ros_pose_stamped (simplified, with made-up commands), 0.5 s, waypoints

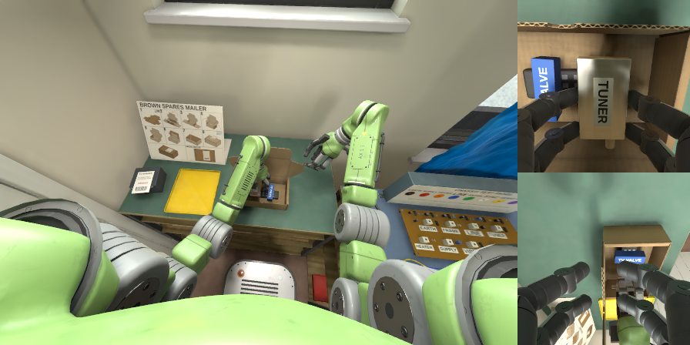R 536 -160 219, 1 44 -90, -100 3 0, 25, tips 18 -21 147, 18 21 146, -18 21 147, -18 -20 147. L 482 55 81, 0 1 -100, 3 100 1, 40, tips 18 27 146, 18 -29 146, -18 -29 146, -18 27 146. Base. Head 6 57. Camera 103 5 776, 54 6 -84, 10 -99 0
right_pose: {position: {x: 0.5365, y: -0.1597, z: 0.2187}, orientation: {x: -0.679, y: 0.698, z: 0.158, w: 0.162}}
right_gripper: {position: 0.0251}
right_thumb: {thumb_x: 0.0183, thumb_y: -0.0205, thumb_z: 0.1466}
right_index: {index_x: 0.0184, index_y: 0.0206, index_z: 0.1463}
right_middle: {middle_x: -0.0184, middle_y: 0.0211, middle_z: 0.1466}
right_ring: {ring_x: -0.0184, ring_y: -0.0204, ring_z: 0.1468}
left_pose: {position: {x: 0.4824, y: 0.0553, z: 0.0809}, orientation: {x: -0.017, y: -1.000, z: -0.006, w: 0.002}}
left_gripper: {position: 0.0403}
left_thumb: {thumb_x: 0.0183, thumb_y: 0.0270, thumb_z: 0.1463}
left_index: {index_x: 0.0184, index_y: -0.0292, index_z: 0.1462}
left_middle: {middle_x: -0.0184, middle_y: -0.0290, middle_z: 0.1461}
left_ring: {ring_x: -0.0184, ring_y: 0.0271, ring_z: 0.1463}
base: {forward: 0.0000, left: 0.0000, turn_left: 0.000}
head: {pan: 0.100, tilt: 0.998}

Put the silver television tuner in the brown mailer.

right_pose: {position: {x: 0.5363, y: -0.1587, z: 0.2189}, orientation: {x: -0.680, y: 0.698, z: 0.158, w: 0.162}}
right_gripper: {position: 0.0255}
right_thumb: {thumb_x: 0.0183, thumb_y: -0.0208, thumb_z: 0.1467}
right_index: {index_x: 0.0184, index_y: 0.0209, index_z: 0.1464}
right_middle: {middle_x: -0.0184, middle_y: 0.0212, middle_z: 0.1463}
right_ring: {ring_x: -0.0184, ring_y: -0.0208, ring_z: 0.1461}
left_pose: {position: {x: 0.4864, y: 0.0550, z: 0.0323}, orientation: {x: -0.017, y: -1.000, z: -0.001, w: 0.001}}
left_gripper: {position: 0.0254}
left_thumb: {thumb_x: 0.0183, thumb_y: 0.0164, thumb_z: 0.1434}
left_index: {index_x: 0.0184, index_y: -0.0131, index_z: 0.1423}
left_middle: {middle_x: -0.0184, middle_y: -0.0126, middle_z: 0.1418}
left_ring: {ring_x: -0.0184, ring_y: 0.0107, ring_z: 0.1416}
head: {pan: 0.099, tilt: 0.998}
